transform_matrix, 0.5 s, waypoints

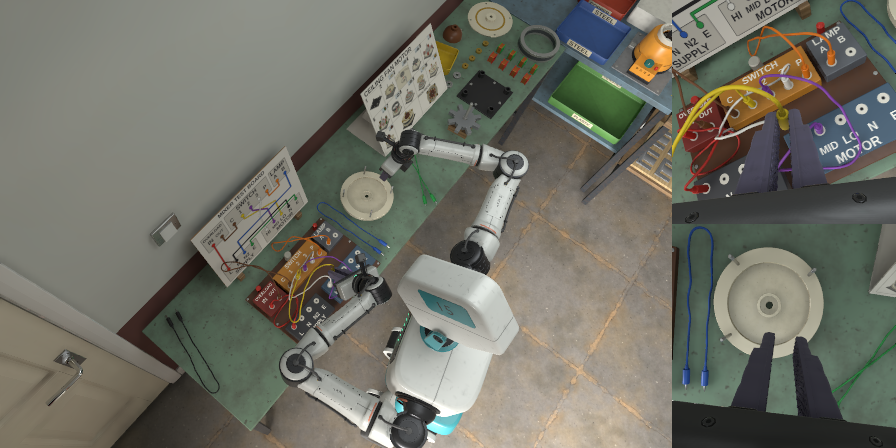R 378 -518 190, 17 -4 -98, -26 -97 0, 20. L 394 -127 182, 57 -23 -79, -54 -83 -15, 11. Base. Camera 245 379 1825, 12 -37 -92, -91 -41 5
right matrix: 0.951 -0.258 0.171 0.378 -0.254 -0.966 -0.041 -0.518 0.176 -0.004 -0.984 0.190; gripper: 0.020
left matrix: 0.620 -0.538 0.571 0.394 -0.511 -0.829 -0.227 -0.127 0.596 -0.150 -0.789 0.182; gripper: 0.011
base: 0.000 0.000 0.000

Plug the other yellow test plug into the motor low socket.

right matrix: 0.951 -0.257 0.171 0.378 -0.254 -0.966 -0.040 -0.518 0.176 -0.005 -0.984 0.190
left matrix: 0.625 -0.498 0.602 0.375 -0.361 -0.867 -0.343 -0.193 0.693 -0.003 -0.721 0.134; gripper: 0.000
